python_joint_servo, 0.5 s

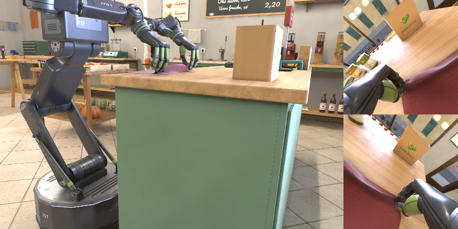R joints 79 34 -90 97 43 -69 72, 574 -114 902, 5 1 -100, 100 0 5, 0, tips 16 40 124, 22 54 125, 4 52 125, -13 47 122, -28 49 110. L joints 76 35 -84 96 42 -71 68, 579 124 903, 5 0 -100, -100 0 -5, 0, tips 15 -40 124, 21 -54 126, 4 -53 124, -13 -48 122, -28 -50 110. Torso joints 410. Camera 1068 -929 948, -46 86 -23, 88 48 2
right.servo_j([1.386, 0.600, -1.563, 1.695, 0.754, -1.209, 1.255])
right.gripper.move(0.000)
right.move_thumb(0.016, 0.040, 0.124)
right.move_index(0.022, 0.054, 0.125)
right.move_middle(0.004, 0.052, 0.125)
right.move_ring(-0.013, 0.047, 0.122)
right.move_little(-0.028, 0.049, 0.110)
left.servo_j([1.321, 0.609, -1.469, 1.680, 0.725, -1.238, 1.180])
left.gripper.move(0.000)
left.move_thumb(0.015, -0.040, 0.124)
left.move_index(0.021, -0.054, 0.126)
left.move_middle(0.004, -0.053, 0.124)
left.move_ring(-0.013, -0.048, 0.122)
left.move_little(-0.028, -0.050, 0.110)
torso.move(0.410)

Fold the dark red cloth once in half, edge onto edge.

right.servo_j([1.411, 0.392, -1.530, 1.172, 0.940, -1.052, 0.944])
right.move_thumb(0.016, 0.049, 0.121)
right.move_index(0.021, 0.046, 0.123)
right.move_middle(0.004, 0.050, 0.124)
left.servo_j([1.357, 0.396, -1.428, 1.154, 0.877, -1.085, 0.877])
left.move_thumb(0.016, -0.050, 0.120)
left.move_index(0.020, -0.046, 0.123)
left.move_middle(0.004, -0.052, 0.124)
left.move_little(-0.028, -0.051, 0.110)
